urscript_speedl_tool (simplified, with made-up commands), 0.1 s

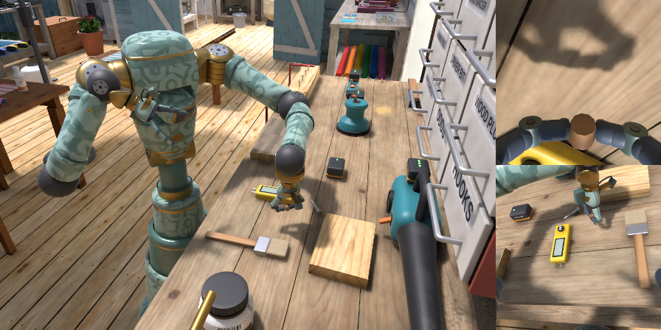R -161 346 727, 82 58 1, -18 27 -95, 83, tips 0 -50 96, 0 49 97. L 90 569 710, 3 97 23, -97 8 -24, 10, tips 0 12 84, 0 -8 84. Camera 607, -1 52 85, 100 2 0

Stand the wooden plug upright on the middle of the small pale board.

right: speedl(in_tool([0.000, 0.000, 0.000, 0.00, 0.00, 0.00]), a=5)
right: rq_move(0)
right: set_thumb([0.000, 0.000, 0.000])
right: set_index([0.000, 0.000, 0.000])
left: speedl(in_tool([0.078, -0.052, -0.046, 0.11, 0.60, -0.36]), a=5)
left: rq_move(255)
left: set_thumb([0.000, 0.000, 0.000])
left: set_index([0.000, 0.000, 0.000])
